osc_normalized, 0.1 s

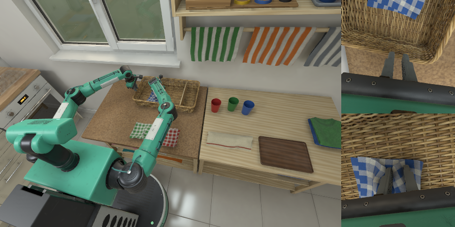R 851 -92 31, 37 1 -93, 0 -100 -1, 23. L 772 87 137, 16 0 -99, -99 0 -16, 16. Base. Camera -34 -526 1038, 55 23 -80, 25 -96 -11

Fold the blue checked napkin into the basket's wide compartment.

[-0.001, -0.008, 0.000, 0.000, 0.000, 0.000, 0.65, 0.000, 0.000, 0.000, 0.000, 0.000, 0.000, 0.71, 0.000, 0.000, 0.000]
